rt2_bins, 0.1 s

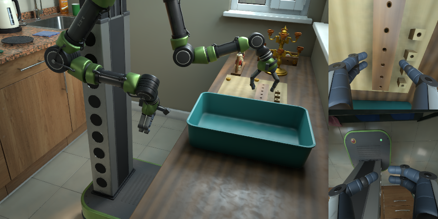R 141 -146 743, -13 -1 -99, 6 -100 1, 19, tips 0 -19 130, 12 18 131, -12 17 130. L 562 322 824, 0 0 -100, 100 0 0, 71, tips 0 45 146, 12 -43 146, -12 -43 146. Base. Camera 557 -1094 1376, -30 83 -46, 94 35 3

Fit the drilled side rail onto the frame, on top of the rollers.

0 128 128 128 128 128 128 216 128 128 128 128 128 128 128 128 128 129 128 125 128 128 128 110 128 128 128 128 128 128 128 128 128 128 128 128
